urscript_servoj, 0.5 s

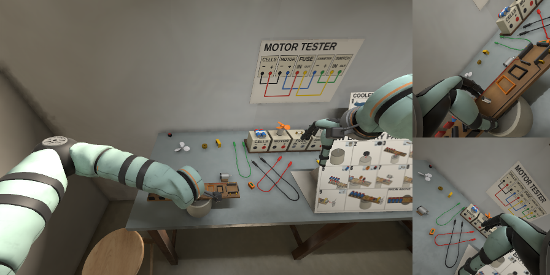R joints 60 77 -26 127 108 -113 95, 451 -255 1117, 0 0 -100, 100 1 0, 81, tips 13 -10 103, 18 89 104, 3 90 105. L joints 81 45 -83 127 79 -115 147, 418 73 927, 0 1 -100, -99 -13 0, 54, tips 12 -6 105, 18 -72 106, 3 -72 106. Torso joints 260. Base. Camera 138 6 1397, 77 7 -64, 8 -100 -1
servoj([1.0546, 1.3486, -0.4523, 2.2215, 1.8887, -1.9640, 1.6591]) # right
rq_move(0) # right
set_thumb([0.013, -0.010, 0.103]) # right
set_index([0.018, 0.089, 0.104]) # right
set_middle([0.003, 0.090, 0.105]) # right
servoj([1.4110, 0.7774, -1.4437, 2.2176, 1.3828, -2.0005, 2.5597]) # left
rq_move(86) # left
set_thumb([0.012, -0.006, 0.105]) # left
set_index([0.018, -0.072, 0.106]) # left
set_middle([0.003, -0.072, 0.106]) # left
set_torso([0.260])
set_base([0.000, 0.000, 0.0000])

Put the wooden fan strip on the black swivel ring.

servoj([1.4240, 0.7833, -1.4376, 2.2240, 1.4040, -2.0049, 2.5618]) # left
rq_move(39) # left
set_thumb([0.012, 0.003, 0.105]) # left
set_index([0.018, -0.080, 0.106]) # left
set_middle([0.003, -0.080, 0.106]) # left
